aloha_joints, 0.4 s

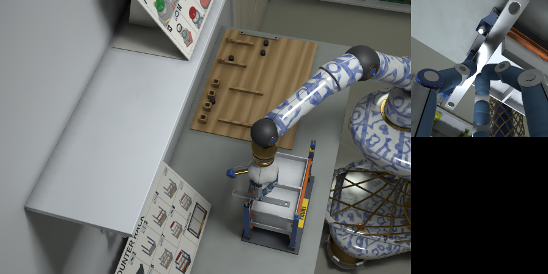R joints -39 42 15 61 -2 69 141, 448 470 300, -2 20 -98, -1 -98 -20, 4, tips 0 -12 148, 8 7 144, -4 7 145. Torso joints 578. Base. Camera 307 1147 1684, 21 -50 -84, -96 -28 -8
[-0.681, 0.742, 0.262, 1.073, -0.034, 1.201, 2.454, 0.03, 0.000, -0.012, 0.148, 0.008, 0.007, 0.144, -0.004, 0.007, 0.145, 0.578, 0.000, 0.000, 0.000]

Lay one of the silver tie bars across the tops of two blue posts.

[-0.680, 0.728, 0.266, 1.099, -0.029, 1.181, 2.453, 0.00, 0.000, 0.001, 0.140, 0.001, 0.001, 0.138, 0.005, -0.003, 0.138, 0.579, 0.000, 0.000, 0.000]
